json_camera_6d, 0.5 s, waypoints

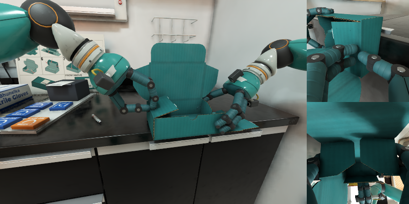R 156 34 351, -73 68 13, 15 34 -93, 107, tips 0 -62 146, 12 62 148, -12 62 147. L -11 9 304, 70 59 41, -70 69 19, 1, tips 0 9 140, 12 -9 143, -12 -10 143. Base. Head -3 20. Camera 180, 0 -94 -34
{"right": {"position": [0.156, 0.034, 0.351], "rotation": [0.671, 0.654, 0.349, 0.152, 0.340, -0.928], "gripper": 0.107, "thumb": [0.000, -0.062, 0.146], "index": [0.012, 0.062, 0.148], "middle": [-0.012, 0.062, 0.147]}, "left": {"position": [-0.011, 0.009, 0.304], "rotation": [0.174, 0.418, -0.892, -0.697, 0.692, 0.189], "gripper": 0.001, "thumb": [0.000, 0.009, 0.140], "index": [0.012, -0.009, 0.143], "middle": [-0.012, -0.010, 0.143]}, "base": [0.000, 0.000, 0.000], "head": [-0.058, 0.351]}

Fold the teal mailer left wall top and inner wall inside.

{"right": {"position": [0.155, 0.035, 0.351], "rotation": [0.672, 0.654, 0.348, 0.151, 0.339, -0.929], "gripper": 0.092, "thumb": [0.000, -0.034, 0.147], "index": [0.012, 0.038, 0.149], "middle": [-0.012, 0.040, 0.149]}, "left": {"position": [-0.014, 0.009, 0.304], "rotation": [0.174, 0.417, -0.892, -0.618, 0.751, 0.231], "gripper": 0.026, "thumb": [0.000, 0.023, 0.146], "index": [0.012, -0.020, 0.147], "middle": [-0.012, -0.020, 0.147]}, "base": [0.000, 0.000, 0.000], "head": [-0.058, 0.351]}
